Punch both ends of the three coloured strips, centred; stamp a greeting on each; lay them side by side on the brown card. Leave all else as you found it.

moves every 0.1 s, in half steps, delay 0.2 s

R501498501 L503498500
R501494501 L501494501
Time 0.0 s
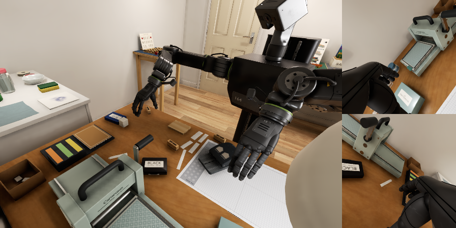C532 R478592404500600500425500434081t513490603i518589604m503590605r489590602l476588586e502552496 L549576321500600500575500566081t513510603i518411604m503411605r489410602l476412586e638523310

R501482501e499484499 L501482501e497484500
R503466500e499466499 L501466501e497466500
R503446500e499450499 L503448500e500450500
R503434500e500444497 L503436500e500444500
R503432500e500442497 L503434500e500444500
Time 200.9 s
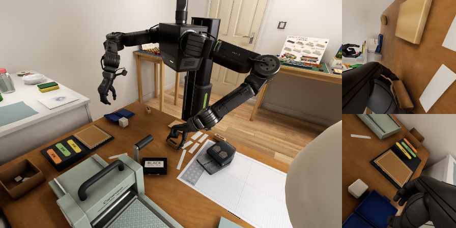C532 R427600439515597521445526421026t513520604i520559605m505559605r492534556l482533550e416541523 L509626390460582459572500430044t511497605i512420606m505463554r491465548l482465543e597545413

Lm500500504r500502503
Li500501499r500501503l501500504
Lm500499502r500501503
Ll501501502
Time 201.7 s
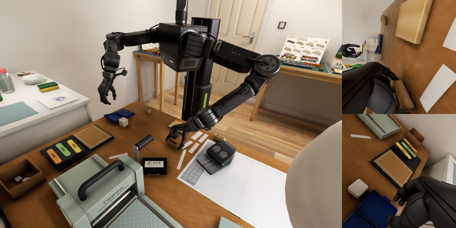C532 R427600439515597521445526421026t513520604i520559605m505559605r492534556l482533550e416541523 L509626390460582459572500430048t513502605i512420605m505463563r492467555l482467550e597545413

L501424501
L501412501
L500404503e515446519
L500410503
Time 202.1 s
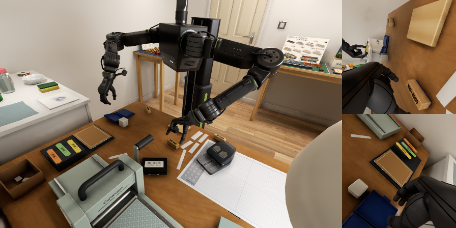C532 R427600439515597521445526421026t513520604i520559605m505559605r492534556l482533550e416541523 L509615390460582459572500430048t513502605i512419605m505463563r492466555l482467550e598539414

L500426503
L500452500
hold
hold
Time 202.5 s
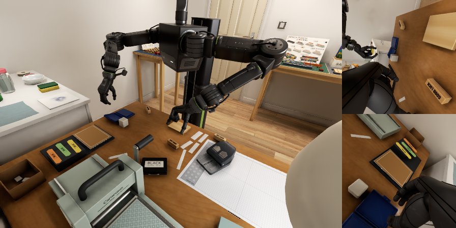C532 R427600439515597521445526421026t513520604i520559605m505559605r492534556l482533550e416542523 L509601390460582459572499430048t513502605i512419605m505463563r492466555l482467550e601531418

L500498503
hold
hold
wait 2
R499498504
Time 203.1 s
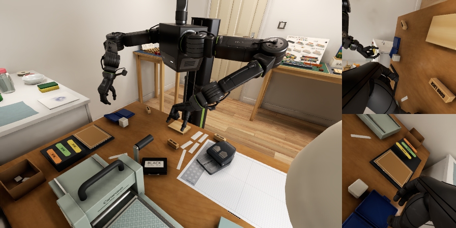C532 R427600439515597521445526421026t513520604i520559605m505559605r492534556l482533550e416542523 L509600390460582459572500430048t513502605i512419605m505463563r492466555l482467550e601530419

L499500501
hold
hold
hold
R495526488
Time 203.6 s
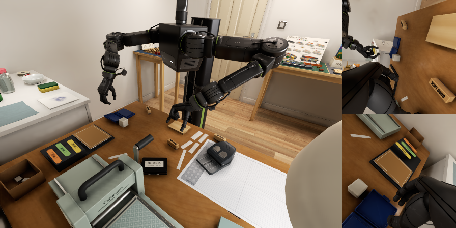C532 R427600440515597521445526421026t513520604i520559605m505559605r492534556l482533550e416541523 L509600390460582458572500430048t513502605i512419605m505463563r492466555l482467550e601530419

R487552472500498500500
R479578460
R478584459 L501498501
R484582472e526540465
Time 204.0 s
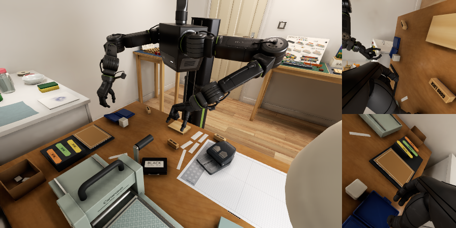C532 R425607436515596522446526420026t513520604i520559605m505559605r492534556l482533550e418546519 L509600390460582458572500430048t513502605i512419605m505463563r492466555l482467550e601530418

R494572489
R499564501
R505554507
R509538517
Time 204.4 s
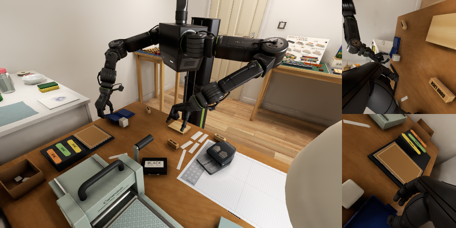C532 R423619432515596522446526420026t513520604i520559605m505559605r492534556l482533550e422551515 L509600390460582459572500430048t513502605i512419605m505463563r492466555l482467550e601530419

R515520522
R512506519
R508498512
R505480510
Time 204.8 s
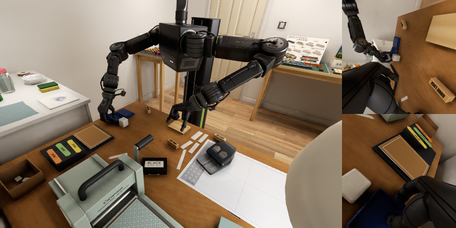C532 R424625434515597521446526420026t513520604i520559605m505559605r492534556l482533550e423555516 L509600390460582459572500430048t513502605i512419605m505463563r492466555l482467550e601530419

R506464511
R512446519
R520440532
R528438544e475462537
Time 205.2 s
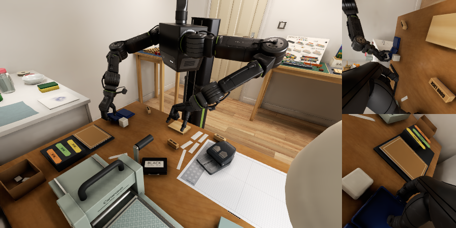C532 R425622436514597521445526420026t513520604i520559605m505559605r492534556l482533550e421554518 L509600390460582459572500430048t513502605i512419605m505463563r492466555l482467550e601530419

R534444552
R540456560
R543468566
R546482568e482470541
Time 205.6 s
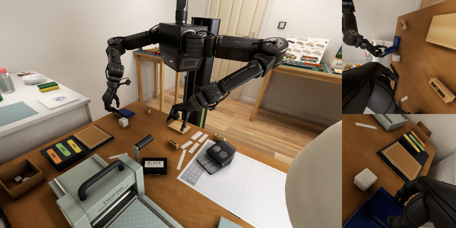C532 R430612443514597521445525420026t513520604i520559605m505559605r492534556l482533550e417548524 L509600390460582459572500430048t513502605i512419605m505463563r492466555l482467550e601530419

R548498570e486472533
R551530575e490494534
R554558578e496524537
R541564562
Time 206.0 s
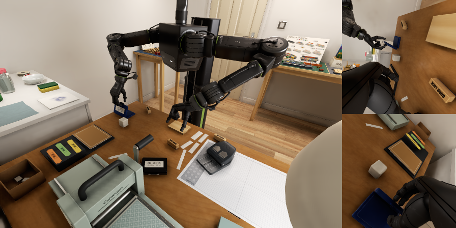C532 R438609454514597521445525420026t513520604i520559605m505559605r492534556l482533550e414544531 L509600390460582459572500430048t513502605i512419605m505463563r492466555l482467550e601530419

R526552537
R511534515
R503524506
R500516503
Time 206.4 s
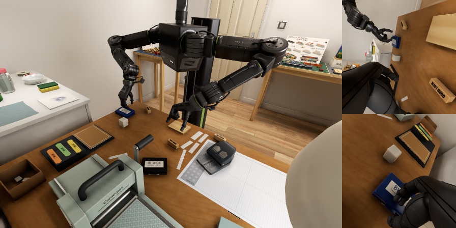C532 R444619463515597521445526420026t513520604i520559605m505559605r492534556l482533550e414548536 L509600390460582458572500430048t513502605i512419605m505463563r492466555l482467550e601530419

R500514503
hold
R502506504
R502482504i501503501m500501501
